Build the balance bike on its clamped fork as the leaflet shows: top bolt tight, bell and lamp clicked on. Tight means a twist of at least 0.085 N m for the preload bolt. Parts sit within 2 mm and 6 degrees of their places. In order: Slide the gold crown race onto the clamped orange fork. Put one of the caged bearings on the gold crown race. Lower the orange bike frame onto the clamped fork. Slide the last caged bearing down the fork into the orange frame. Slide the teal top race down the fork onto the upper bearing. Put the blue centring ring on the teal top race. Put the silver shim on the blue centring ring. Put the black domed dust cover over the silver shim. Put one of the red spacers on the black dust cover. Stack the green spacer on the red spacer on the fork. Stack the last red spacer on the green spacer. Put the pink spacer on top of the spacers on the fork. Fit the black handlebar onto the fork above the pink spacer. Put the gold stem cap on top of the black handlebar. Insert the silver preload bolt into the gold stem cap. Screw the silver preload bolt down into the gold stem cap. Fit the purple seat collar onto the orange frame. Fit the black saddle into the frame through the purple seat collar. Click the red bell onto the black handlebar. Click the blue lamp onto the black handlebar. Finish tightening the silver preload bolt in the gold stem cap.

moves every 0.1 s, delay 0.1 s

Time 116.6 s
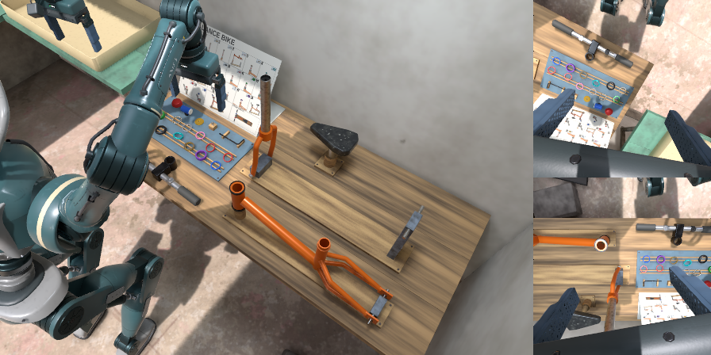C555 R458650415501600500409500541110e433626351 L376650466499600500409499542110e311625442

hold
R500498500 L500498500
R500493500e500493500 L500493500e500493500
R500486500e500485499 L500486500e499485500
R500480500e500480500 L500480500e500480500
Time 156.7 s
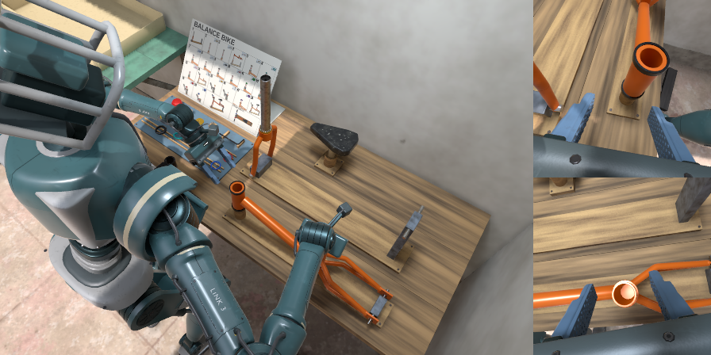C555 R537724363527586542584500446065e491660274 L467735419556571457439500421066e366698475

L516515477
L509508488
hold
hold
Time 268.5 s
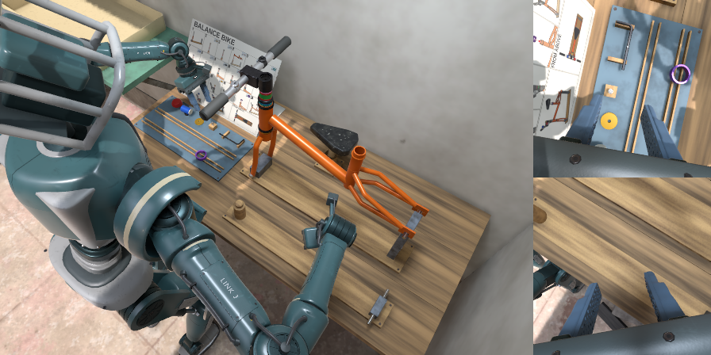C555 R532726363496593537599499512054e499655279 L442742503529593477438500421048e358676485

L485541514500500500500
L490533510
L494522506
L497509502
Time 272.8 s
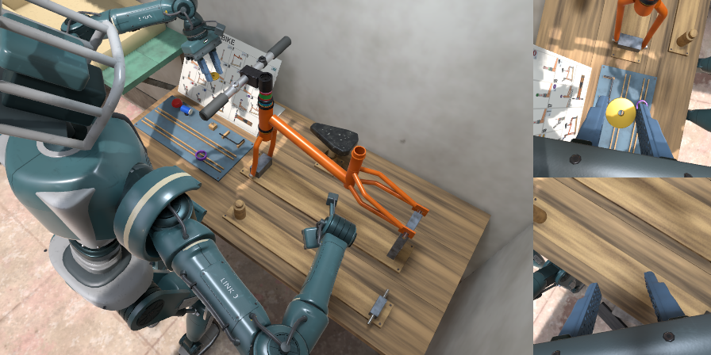C555 R532726363496593537599499512054e499655279 L460689483529593477438500422035e369656488

L519452481500500499500
L519452480
L520454479
L526461476
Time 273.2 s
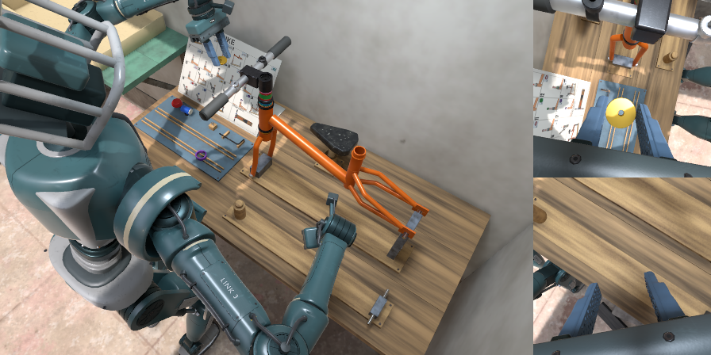C555 R532726363496593537599499512054e499655279 L467670475529593477438500422035e380646486

L533470472
L539483469
L541494469
L535500474
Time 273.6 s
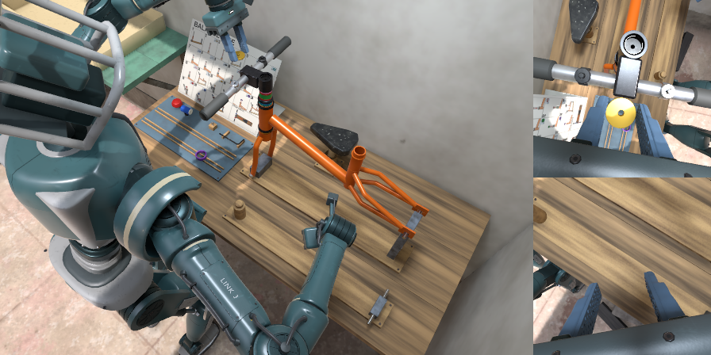C555 R532726363496593537599499512054e499655279 L482657461529593477438500422035e395637478

L525503481
L512502491
L504501498
hold
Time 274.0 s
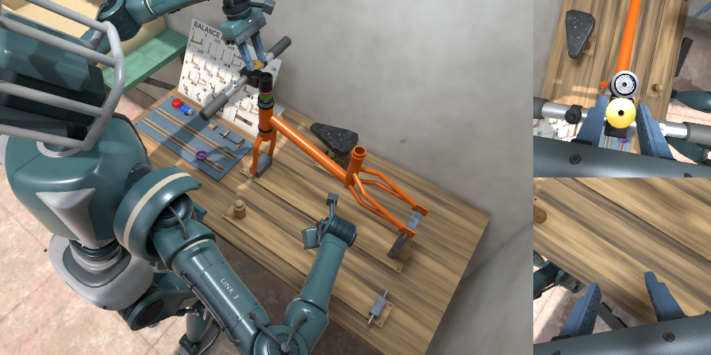C555 R532726363496593537599499512054e499655279 L491657454529593477438500422035e405635471

hold
L506502495
L513505489
L515506488
L514505490
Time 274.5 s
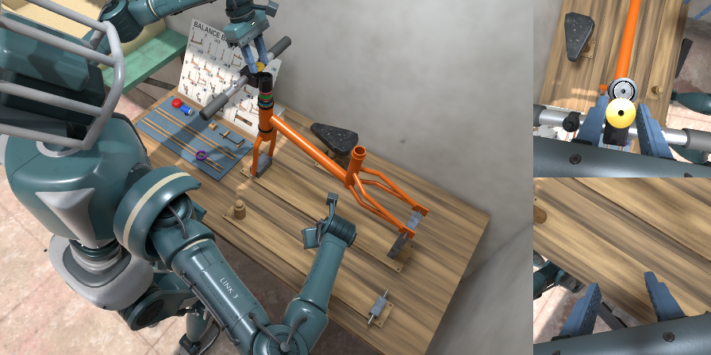C555 R531726363496593537599499512054e499655279 L494658452529593477438500422035e408635470

L508504494
L503504497
L501505499
L501505500
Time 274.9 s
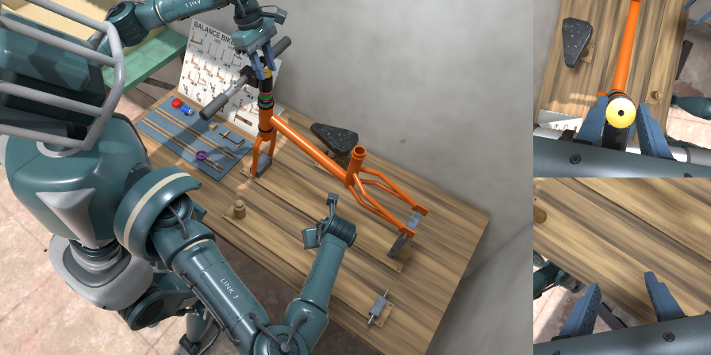C555 R532726363496593537599499512054e499655279 L498661449529593477438500422035e411636467

L500503500
hold
hold
L500501500
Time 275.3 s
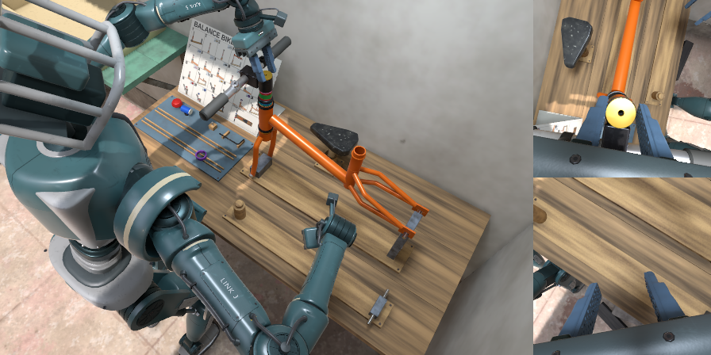C555 R532726363496593537599499512054e499655279 L498662449530593477438500422035e411637467

hold
L500501500500500500512
hold
hold
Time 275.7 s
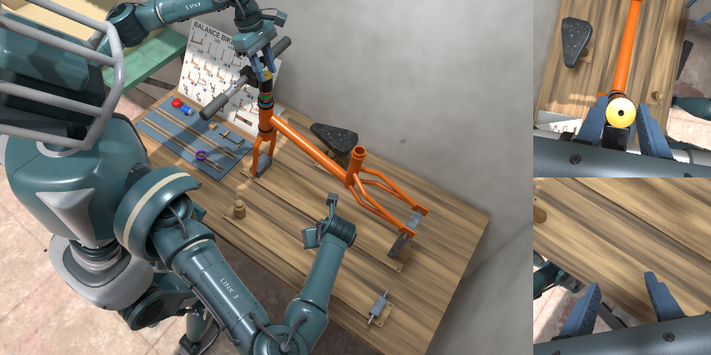C555 R532726363496593537599499512054e499655279 L498662449529593477438500422035e411637467

hold
hold
hold
R500498500e500497500 L500497500e499494500
R500491500e500491500 L500491500e499488500
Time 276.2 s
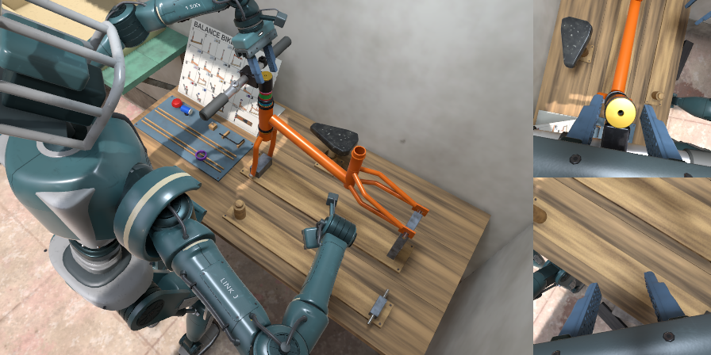C555 R532726363496593537599499512054e499655279 L498662449529593477438500422047e411637467

R500483500e500484500 L500483500e500482500
R500477500e500479500 L500477500e500478499
R500475500e499479499 L500475500e501477498
R500478500e499481500 L500478500e501480499
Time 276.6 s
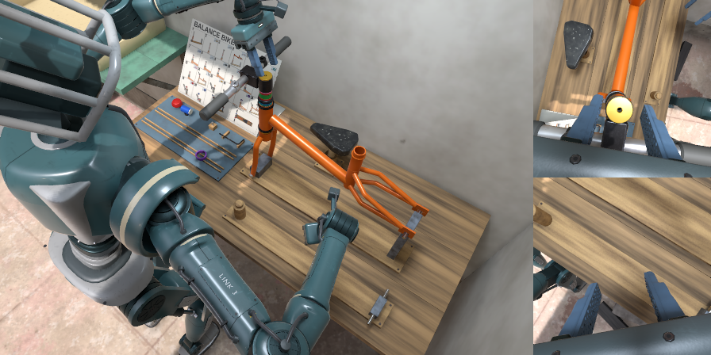C555 R532719363496593537599499512054e499649279 L498655449530593477438500422047e411629467

R500482500e501481500 L500482500e500482501
R500488500e502480502 L500488500e499484502
hold
hold
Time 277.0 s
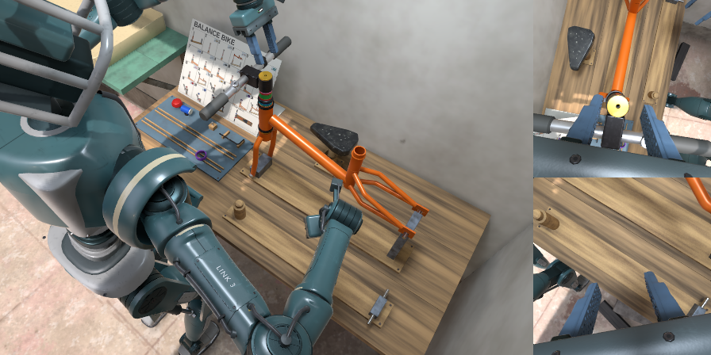C555 R532711363496593537599499512054e499640279 L498647449529593477438500422047e411621467

hold
hold
hold
B502499501
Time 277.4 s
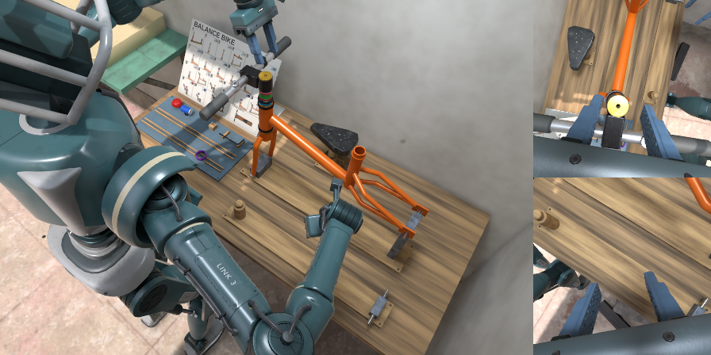C555 R532711363496593537599499512054e500640279 L498647449529593477438500422047e411621467

B511495504
B523488509
B531484513
B529485512
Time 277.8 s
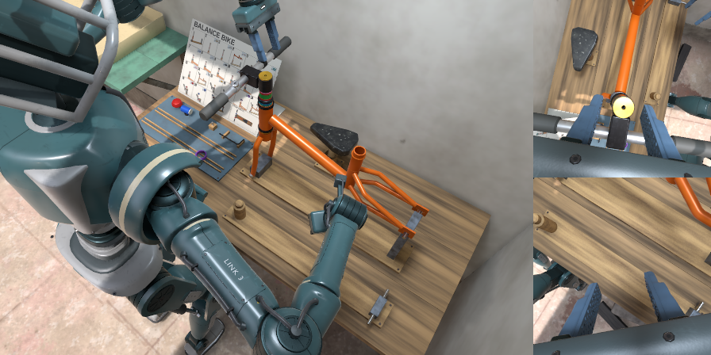C555 R534710365496593537599499513054e505640283 L500646450530593477439501421047e414621470

B517491507
hold
hold
hold
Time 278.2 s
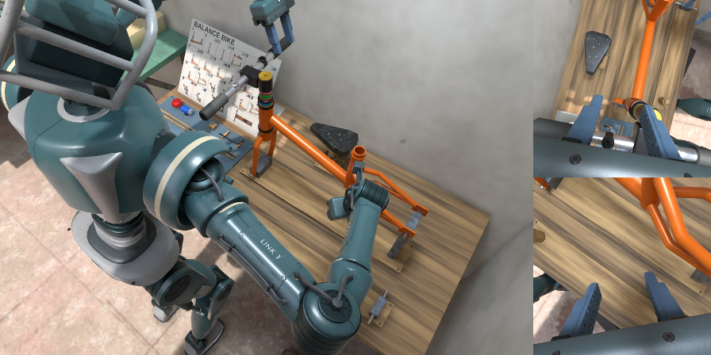C555 R545711375494593537599500516054e516640290 L509647459530593478441500419047e420621474

hold
hold
hold
L497500501500499500477
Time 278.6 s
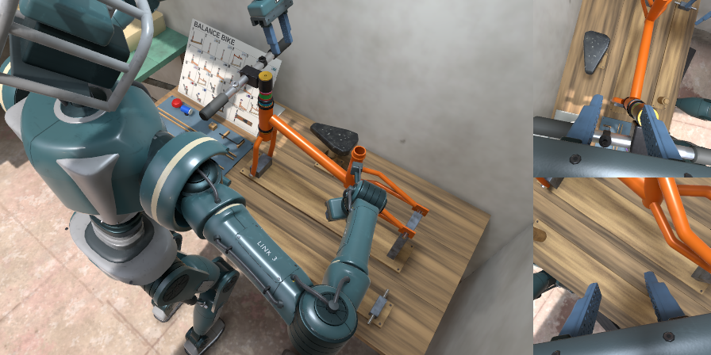C555 R545711374495593537599500516054e515640289 L508647458530593478441500419047e420621474

L487502510501495502500
L475503521502490503500
L465503528502487504500
L459505532502485505500
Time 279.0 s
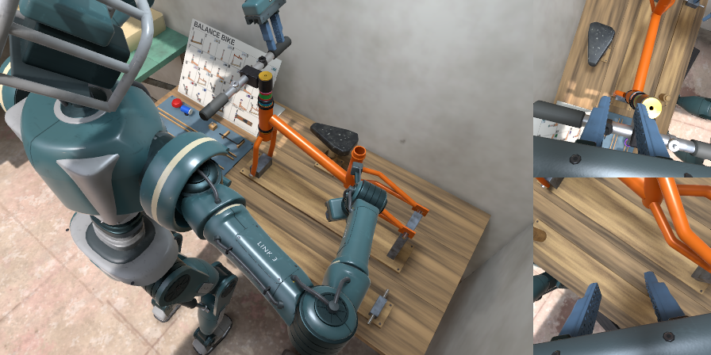C555 R545711374495593537599500516054e516640289 L503648463530594482447500415025e415621478

L458512532502485505500
L461518530502485505500
L471522523501485505500
L479524516499484504500
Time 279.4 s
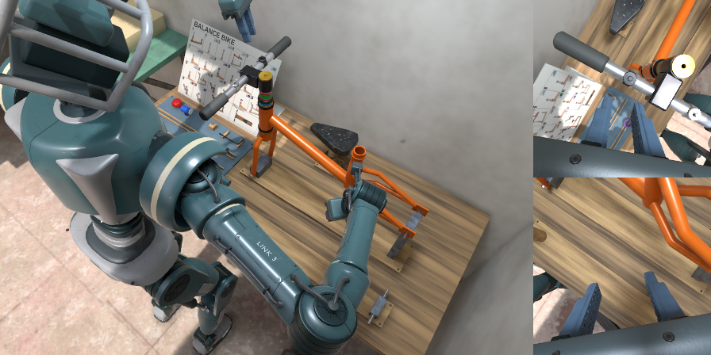C555 R544711374495593537599499516054e516640289 L485652477526596491468500405024e399622486

L485529511499483504500
L486534510499483504500
L487539510499483504500
L486542510498482504500
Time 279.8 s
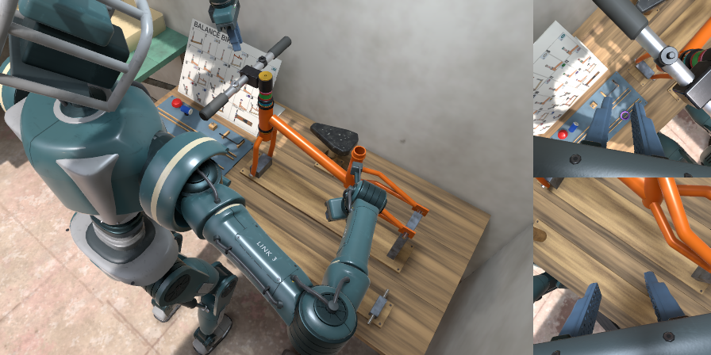C555 R545711374495593537599499516054e515640289 L477665483522597496493498400024e391627490

L486544510498482503500
L486543510499482503500
L486543510499482504500
L486543509499482504500
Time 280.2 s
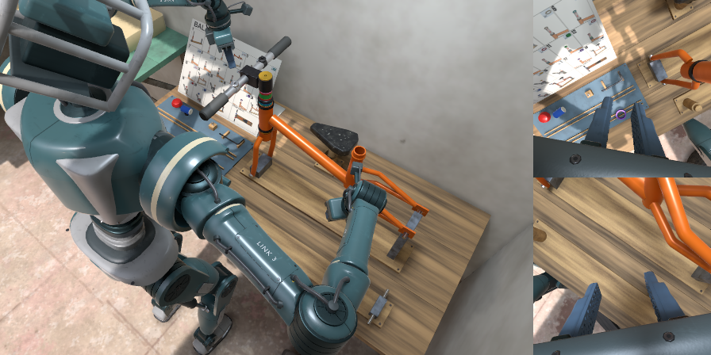C555 R545711374495593537599499516054e516640289 L471684488518598499521496402024e386635492

L486543509499482503500e493513502
Re500500500 L486543509499483503500e494514501
L486543509499483503500
L485543510498482504500
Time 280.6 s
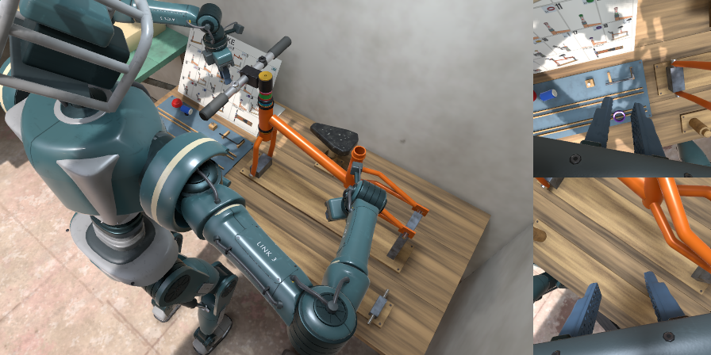C555 R545711374495593537599499516054e515640289 L465704492512599501547496412024e384642492

L485543510498482504500
L486544509499482503500
L486543509499482503500
L486542509499482504500
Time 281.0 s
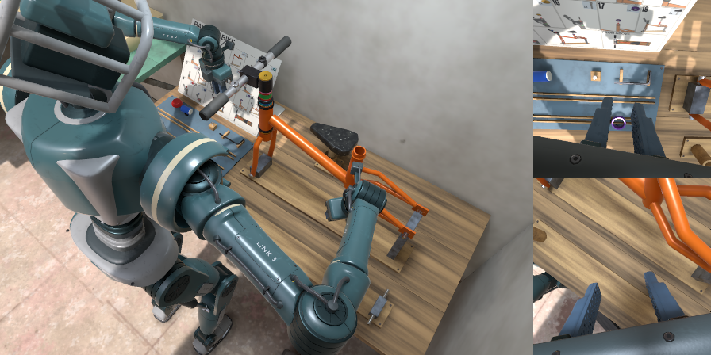C555 R545711374495593537599499516054e515640289 L459723496506600501569496428024e382651492

L488537507499482504500
L489532506499484503500
L488535507500490501500
L486542509500496501500
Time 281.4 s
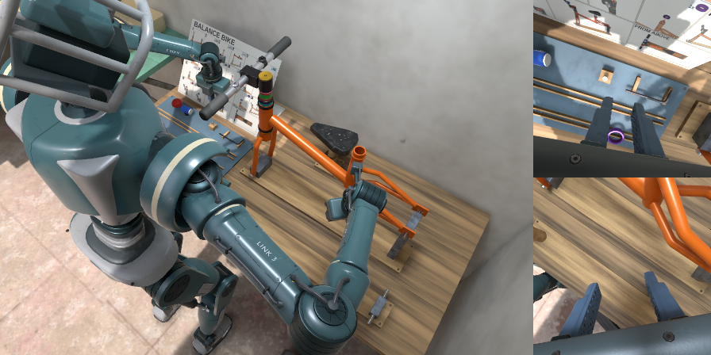C555 R545711374495593537599499516054e516640289 L454739500501600500586499449024e383659490

L487539509
L491528507
L495515503
hold
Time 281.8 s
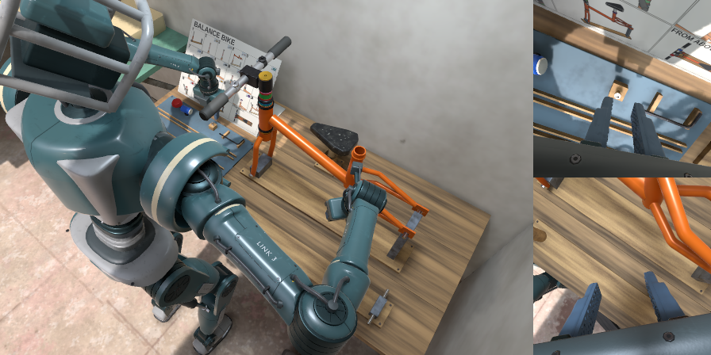C555 R545711374495593537599499516054e516640289 L449755504500600500588500452024e384667488

hold
hold
hold
L499508500
L497516500
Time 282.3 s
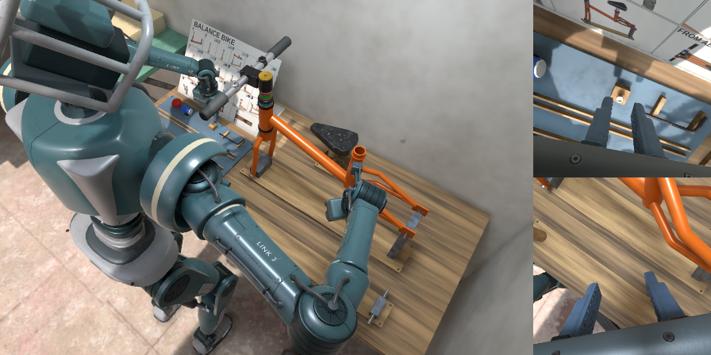C555 R545711374495593537599499516054e516640289 L449757504500600500588500452024e383667488

L497518500
L499514500
L500508500
hold
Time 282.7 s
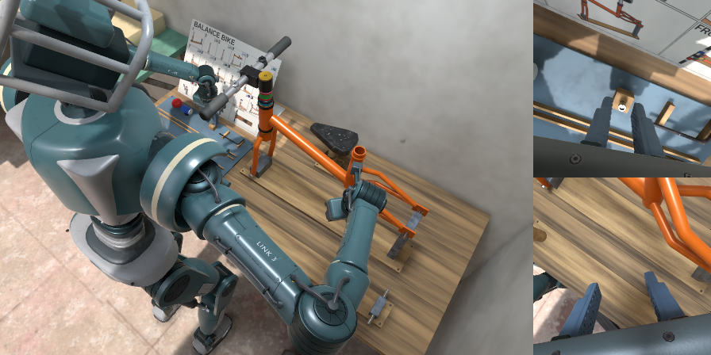C555 R545711374495593537599499516054e516640289 L448763504500600500588500452024e385671486

hold
L500500500500500500476
L500500500
hold
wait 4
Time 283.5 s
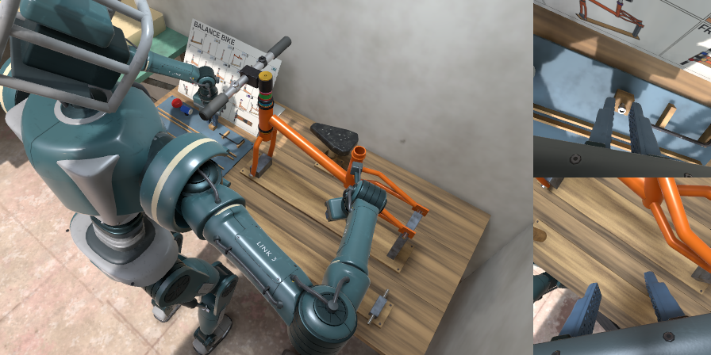C555 R545711374495593537599499516054e516640289 L448764504500600500588500452014e385671486

hold
hold
hold
L500484500
L501468499500499500500e491480508
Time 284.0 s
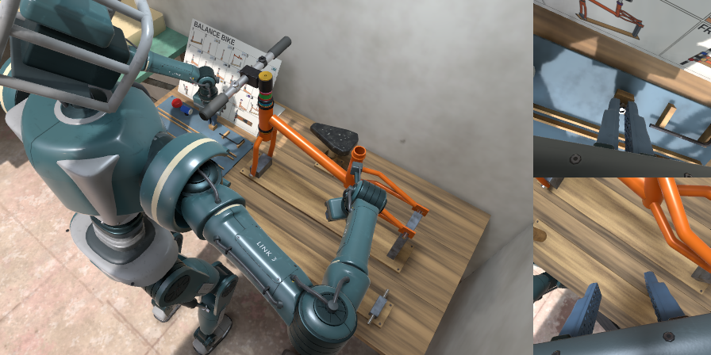C555 R545711374495593537599499516054e516640289 L448764504500600500588500452008e385671486

L504461497500496500500e492476509
L506461493500493500500
L509458488500488500500
L513454485500484500500
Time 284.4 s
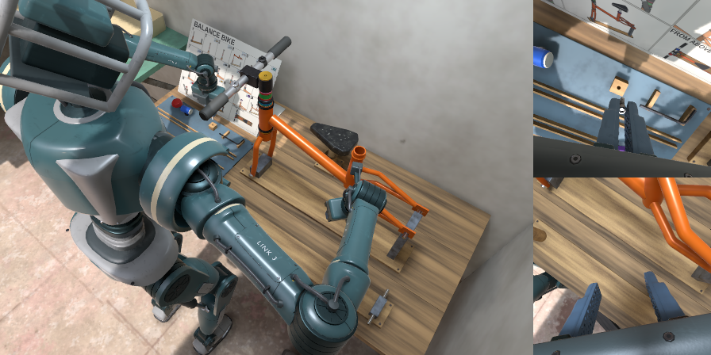C555 R545711374495593537599499516054e516640289 L449749502500600501590500457008e382662489

L514452484500483500500
L515451483500483500500
L515452483499483500500
L514452483499484500500
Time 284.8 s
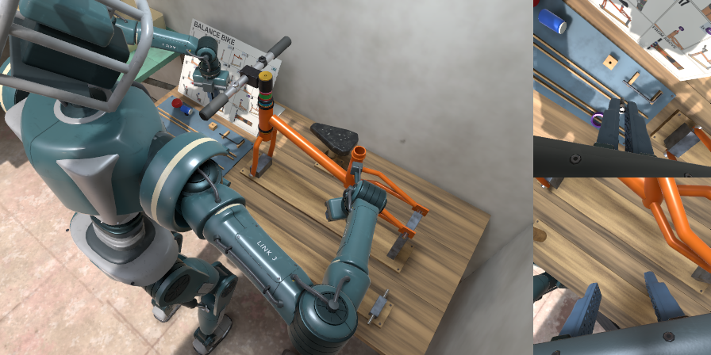C555 R545711374495593537599499516054e516640289 L455727495500600501598500481008e381653491

L514451483500484500500
L515451483500483500500
L515452483500483500500e514475500
L514452483500483500500
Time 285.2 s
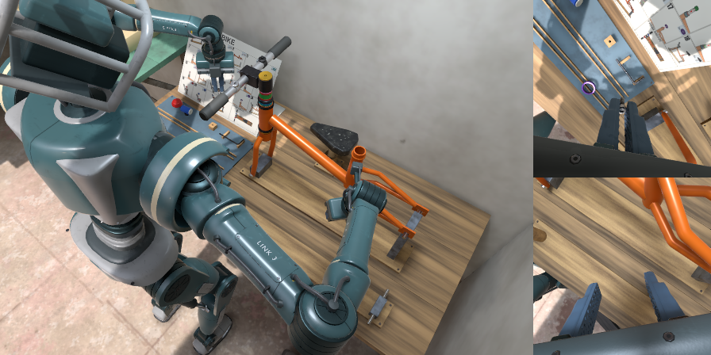C555 R545711374495593537599499516054e516640289 L461706487500600501600499507008e385644492

L514452483499483500500
L514451484499483500500
L514451484500483500500
L514452483500483500500
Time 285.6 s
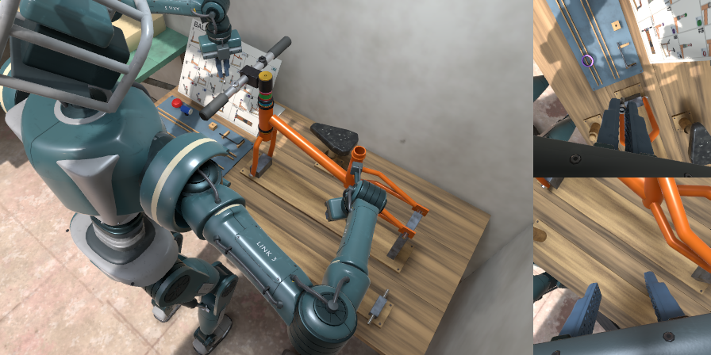C555 R545711374495593537599499516054e516640289 L467684480500600500595500532008e392633490

L515452483500483500500
L514454483500483500500
L514462484500483500500
L516471484500484500500e517475486
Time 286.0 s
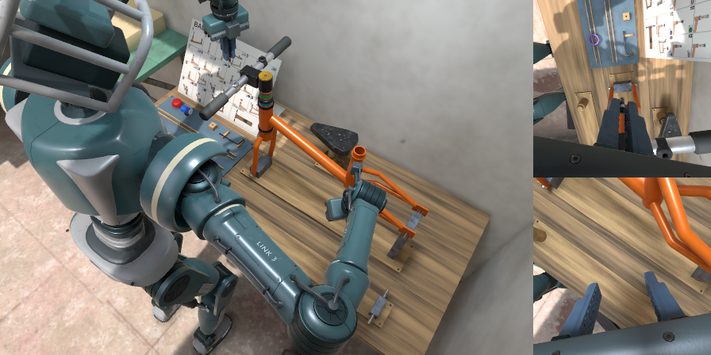C555 R545711374495593537599499516054e516640289 L472663472500600500583500556008e400622486

L524477478500485500500e524474481
L533482471500486499500e532480476
L539491467500487500500
L539499468500487500500
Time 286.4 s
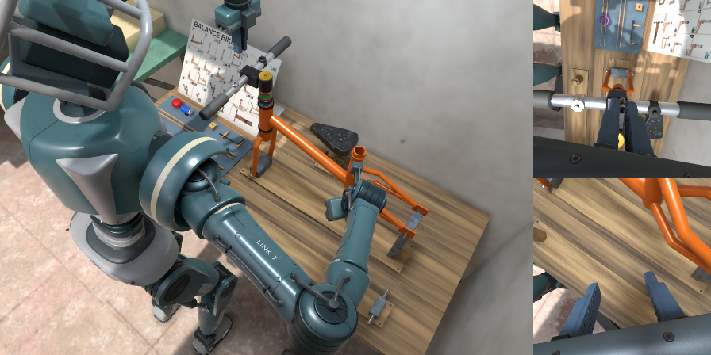C555 R544711374495593537599499516054e516639289 L483652462500600500568500573008e410612477

L531504475500489499500
L520506483500492499500
L510504492
hold
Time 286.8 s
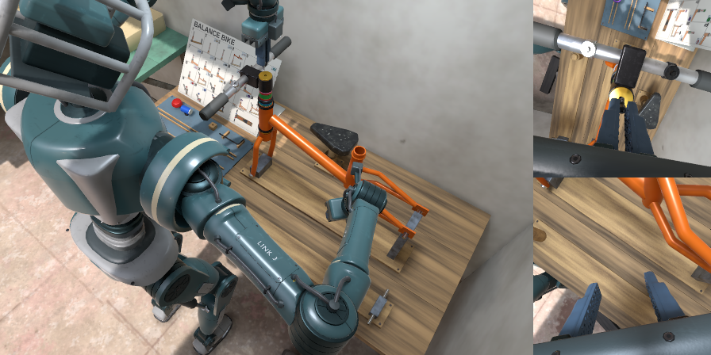C555 R545711374495593537599499516054e516639289 L496653450500600500555500584008e423612467

hold
hold
L499503501
L498506501
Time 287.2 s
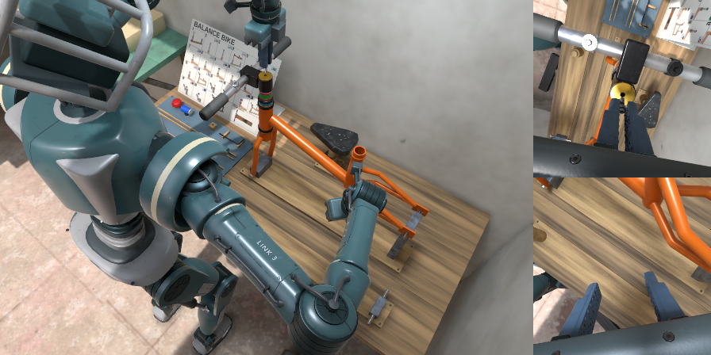C555 R545711374495593537599499516054e516639289 L497653450500600500554500584008e424612466

L498507501
L499506501
hold
hold
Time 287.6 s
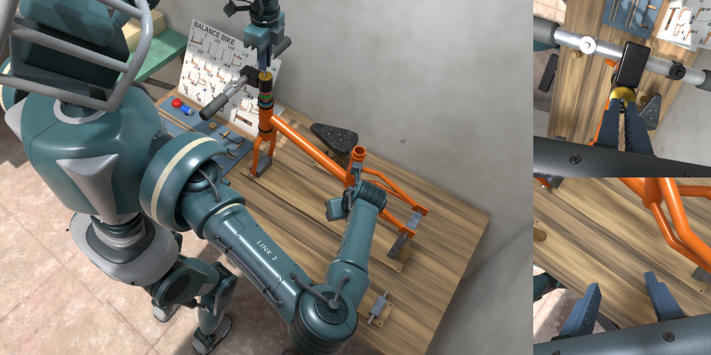C555 R545711374495593537599499516054e516639289 L496656450500600500554500584008e424613467

L500500500
hold
L500501500
L500505500
L500509500
L500511500
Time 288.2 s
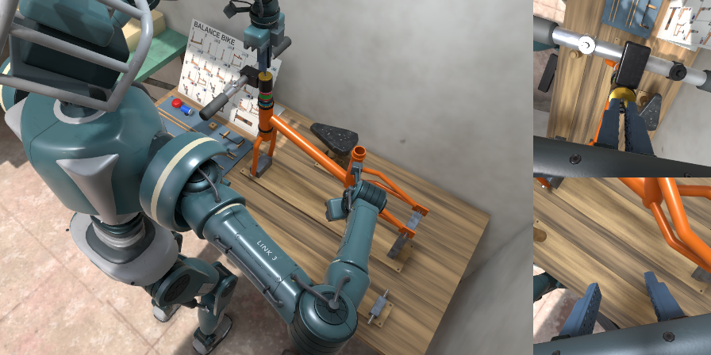C555 R545711374495593537599499516054e516639289 L496657450500600500554500584008e423614468

L500510500500503500500
L500506500500522500500
L500505500500544500500
L500505500500554501500
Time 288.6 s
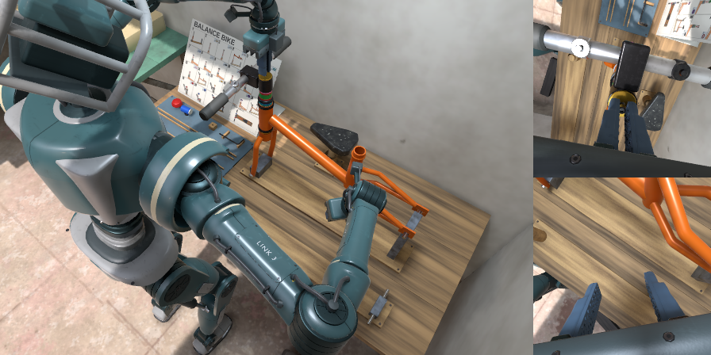C555 R544711374495593537599499516054e516639289 L496660450501600500565499576008e423615469

L500505501500555501500
L500505500500555501500
L500505500500555501500
L500505500500556501500
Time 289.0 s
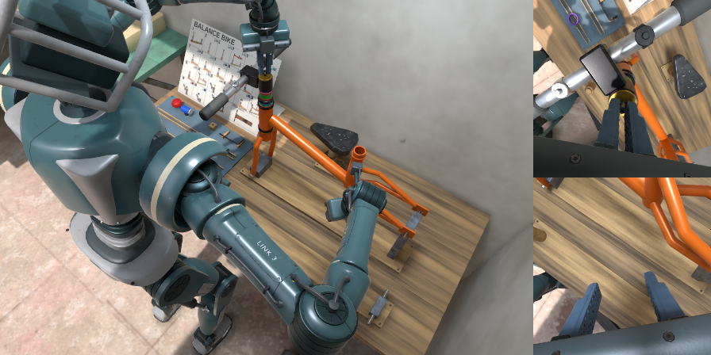C555 R544711374495593537599499516054e516639289 L496660450501600500600499505008e424617469

L499504500500555501500
L498500500500555500500
L498499501499554500500
L497499501500555501500
